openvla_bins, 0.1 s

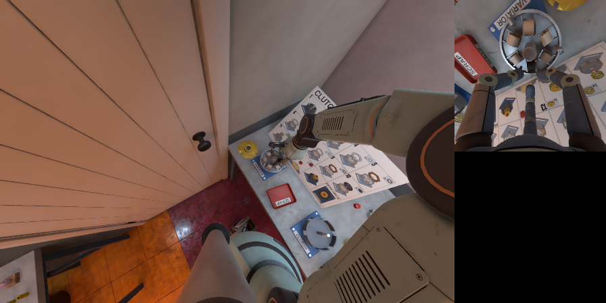R 254 28 666, -1 39 92, 57 -76 32, 26, tips 0 -21 146, 18 11 146, -18 11 146. Base. Camera 719, 0 -36 -93

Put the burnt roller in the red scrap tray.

128 129 130 128 128 128 27 128 133 126 121 124 125 135 124 125 128 128 128
